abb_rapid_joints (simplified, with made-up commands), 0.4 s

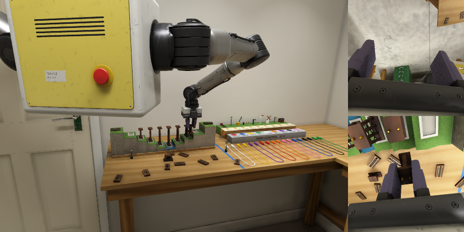R joints 94 38 -125 101 -100 52 -134, 527 -203 147, 13 5 -99, 36 -93 0, 21. L joints 16 125 11 116 133 -98 28, 302 410 602, 0 0 -100, 0 -100 0, 94. Torso joints 652. Base. Camera -502 -285 444, 96 16 -24, 16 -99 0
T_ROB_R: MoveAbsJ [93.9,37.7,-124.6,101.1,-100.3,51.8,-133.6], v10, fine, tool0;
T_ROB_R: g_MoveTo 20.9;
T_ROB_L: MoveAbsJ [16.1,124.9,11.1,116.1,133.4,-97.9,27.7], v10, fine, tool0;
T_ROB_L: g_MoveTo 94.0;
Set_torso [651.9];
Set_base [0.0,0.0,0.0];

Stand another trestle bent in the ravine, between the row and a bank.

T_ROB_R: MoveAbsJ [92.0,35.7,-121.6,86.9,-90.9,52.4,-150.2], v200, fine, tool0;
T_ROB_R: g_MoveTo 0.0;
Set_base [0.0,0.1,0.0];
